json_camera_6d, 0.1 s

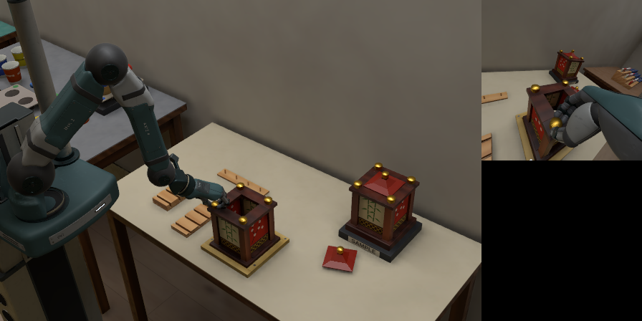R -79 129 1829, 11 51 85, 99 2 -14, 16, tips 14 32 124, 24 63 125, 6 62 125. Base. Camera 1361, -7 -81 -59
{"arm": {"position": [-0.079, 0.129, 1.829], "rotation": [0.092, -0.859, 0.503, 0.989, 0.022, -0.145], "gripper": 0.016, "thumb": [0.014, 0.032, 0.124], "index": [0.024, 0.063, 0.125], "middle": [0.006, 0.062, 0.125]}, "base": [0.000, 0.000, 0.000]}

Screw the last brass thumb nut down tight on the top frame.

{"arm": {"position": [-0.079, 0.128, 1.829], "rotation": [0.093, -0.859, 0.503, 0.989, 0.023, -0.145], "gripper": 0.001, "thumb": [0.017, 0.049, 0.118], "index": [0.022, 0.054, 0.122], "middle": [0.005, 0.054, 0.122]}, "base": [0.000, 0.000, 0.000]}
